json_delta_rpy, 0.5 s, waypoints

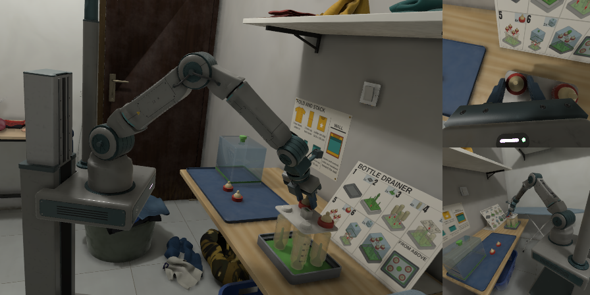R 713 -48 178, 42 38 -82, 66 -75 -1, 45. Base. Camera 421 -1071 625, 0 96 -29, 99 4 12

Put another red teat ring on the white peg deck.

{"arm": {"position": {"x": 0.2, "y": 0.1, "z": -4.9}, "grip": 0.32}}
